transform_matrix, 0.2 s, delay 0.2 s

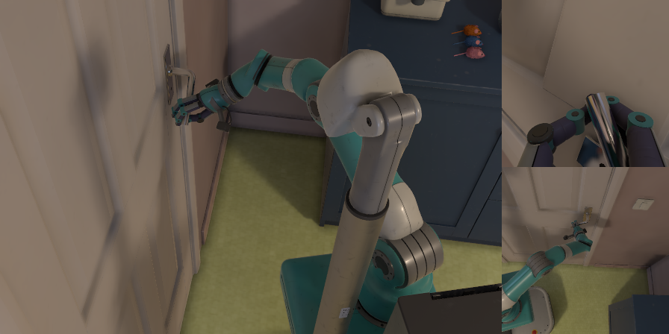R 517 362 935, 4 81 -59, -20 59 79, 0, tips 0 4 116, 10 7 120, -10 14 121. Camera -485 391 1984, 62 -12 -77, -16 -99 3
matrix: -0.979 -0.199 0.036 0.517 -0.090 0.585 0.806 0.362 -0.181 0.786 -0.591 0.935; gripper: 0.000; thumb: 0.000 0.004 0.116; index: 0.010 0.007 0.120; middle: -0.010 0.014 0.121

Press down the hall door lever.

matrix: -0.984 -0.170 0.059 0.516 -0.053 0.586 0.809 0.337 -0.172 0.793 -0.585 0.930; thumb: 0.000 0.007 0.114; index: 0.010 0.001 0.118; middle: -0.010 0.004 0.118
